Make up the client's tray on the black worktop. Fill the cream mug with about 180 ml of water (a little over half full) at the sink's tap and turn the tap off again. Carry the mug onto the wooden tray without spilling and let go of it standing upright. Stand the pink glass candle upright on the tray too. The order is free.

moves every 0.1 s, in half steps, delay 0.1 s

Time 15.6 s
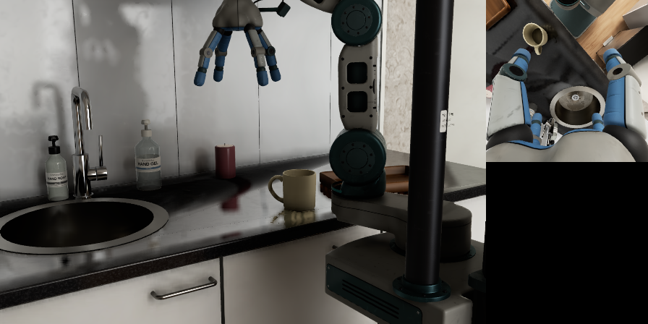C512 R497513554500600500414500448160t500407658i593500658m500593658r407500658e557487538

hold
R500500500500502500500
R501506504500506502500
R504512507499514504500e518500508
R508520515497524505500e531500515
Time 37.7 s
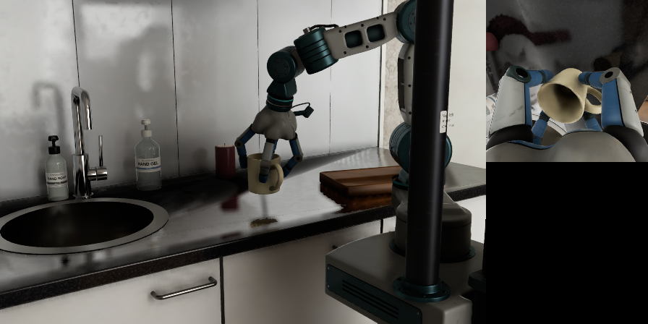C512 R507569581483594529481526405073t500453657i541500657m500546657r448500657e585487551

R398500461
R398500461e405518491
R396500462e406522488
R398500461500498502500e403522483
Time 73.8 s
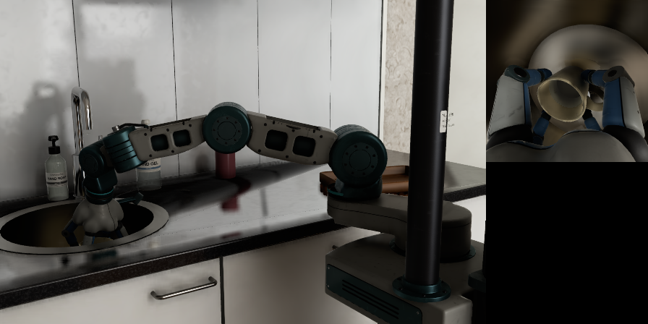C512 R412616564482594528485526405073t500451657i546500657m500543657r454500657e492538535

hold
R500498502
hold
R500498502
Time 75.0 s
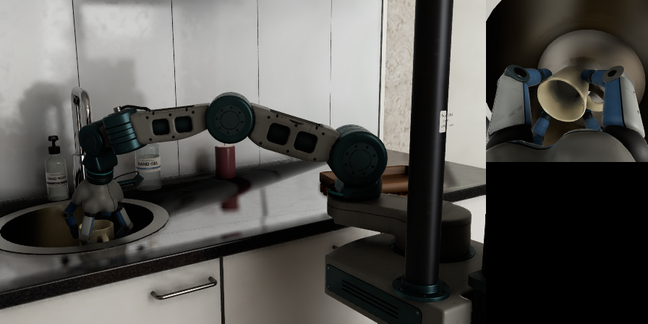C512 R413602563481594528484526405073t500451657i546500657m500543657r454500657e493533535

R528400462
R532400461
R534400463
R544404471
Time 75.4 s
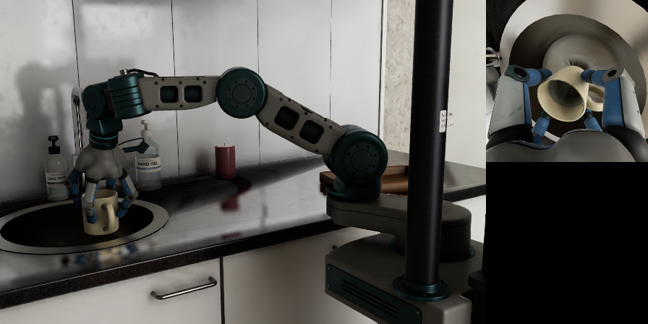C512 R419581555481594528485526405073t500451657i546500657m500543657r454500657e499520530

R564426492
R584450516e578452530
R598472540500500498500
R602488545
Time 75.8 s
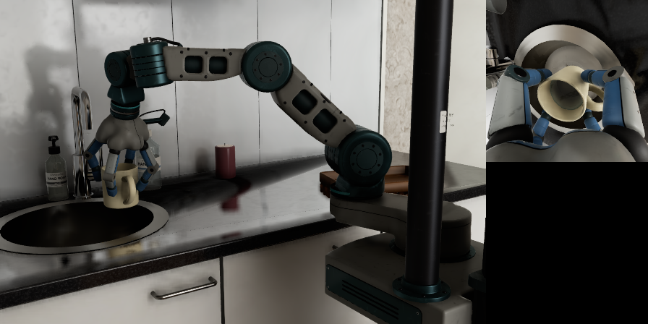C512 R436567556481594529485526405073t500451657i546500657m500543657r454500657e516506533

R600494547500498498500
R600494547
R601494549
R600496547
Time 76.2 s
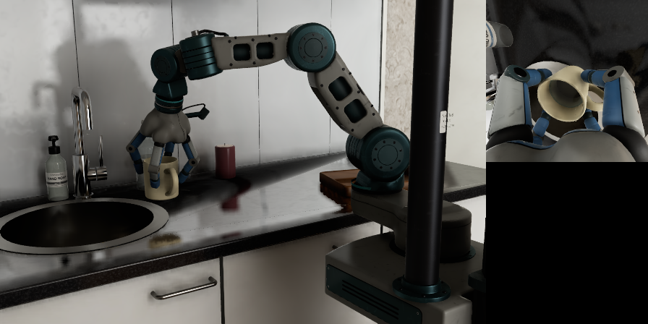C512 R454567565481594529486526405073t500451657i546500657m500543657r454500657e533499542

R598494548
R598494548500498500500
R598494548
R598494548
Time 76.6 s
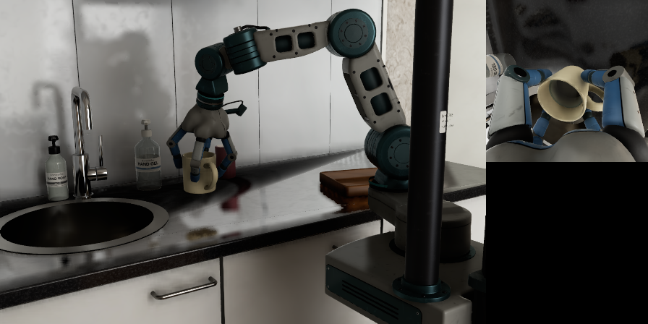C512 R475566576480594529487527405073t500451657i546500657m500543657r454500657e554493549

R598494546
R598494546500498498500
R598494548
R598494548
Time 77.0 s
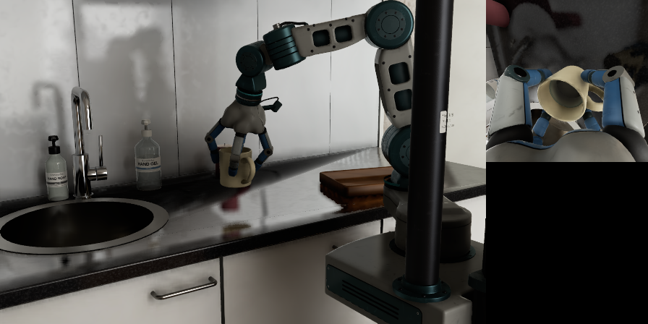C512 R497566586480594529488527404073t500451657i546500657m500543657r454500657e575489552

R598494546
R598494546500498498500
R596496548
R596496548
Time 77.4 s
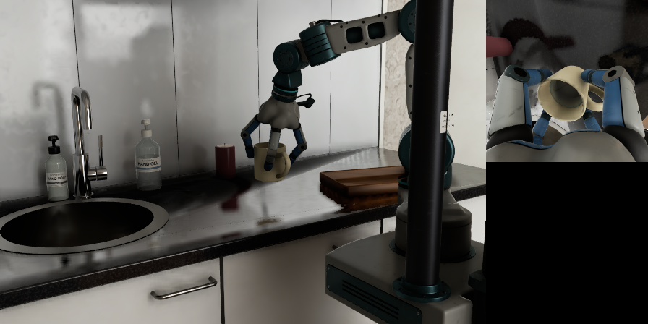C512 R518565597480594528489527404073t500451657i546500657m500543657r454500657e593487551

R598494546
R598494546
R598494548500498500500
R596494548
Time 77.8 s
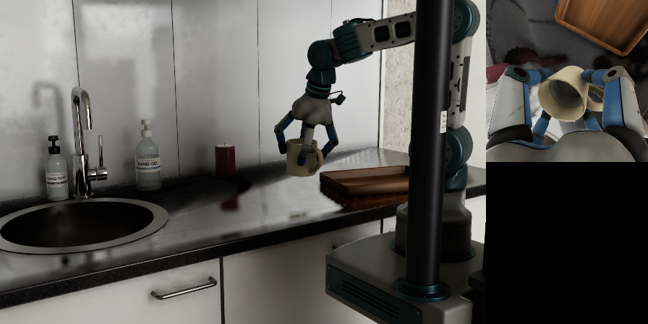C512 R538565607480594528489526404073t500451657i546500657m500543657r454500657e606487547

R598494546e535498485
R596494546
R595494544
R587496542500500500500
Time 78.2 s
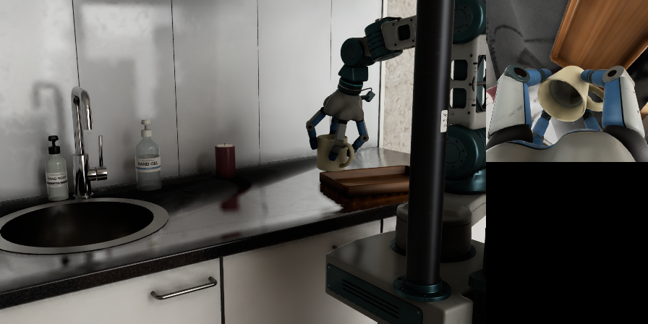C512 R560564618480594528490526404073t500451657i546500657m500543657r454500657e614487543

R575502535
R561508528
R540520519
R521530511
